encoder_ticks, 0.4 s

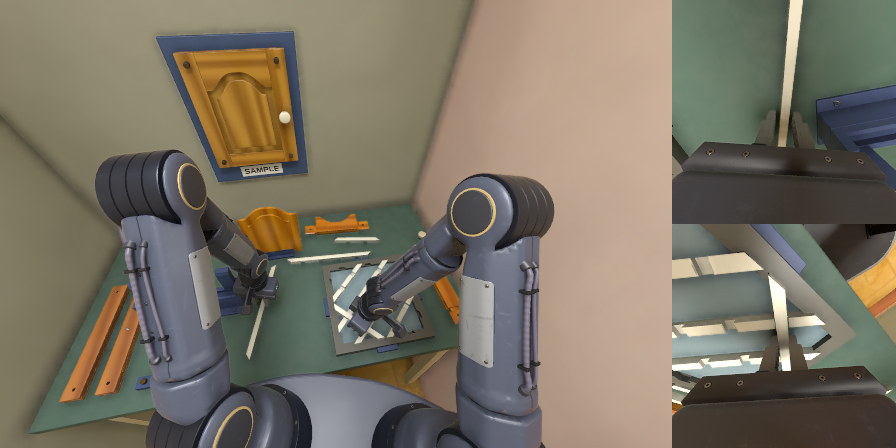R joints -25 51 -2 126 -73 9 34, 342 -25 33, 9 18 -98, -88 48 1, 13. L joints -9 39 -25 123 -30 19 20, 366 272 47, -1 8 -100, -3 100 8, 23. Torso joints 576. Base. Camera 53 8 769, 67 7 -74, 11 -99 0
1765,2626,2021,3476,1218,2152,2433,13,1943,2488,1766,3446,1710,2265,2274,23,576,0,0,2048

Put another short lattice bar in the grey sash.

1745,2649,1983,3467,1196,2118,2455,0,1961,2549,1759,3433,1709,2212,2282,23,576,0,0,2048
